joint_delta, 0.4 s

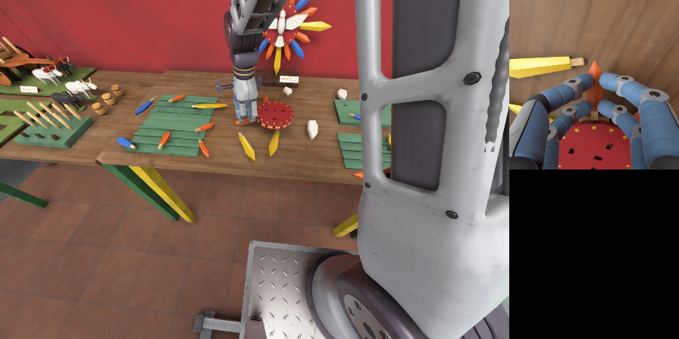R joints -29 31 99 2 50 3, 800 280 900, 0 2 -100, 91 42 1, 6, tips 18 -8 146, 18 14 146, -18 12 146, -18 -11 146. Torso joints 339. Base. Camera 306 197 1299, 56 6 -83, 10 -100 0

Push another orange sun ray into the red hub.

R511498503498499491494t500529481i500461472m500460470r500540470
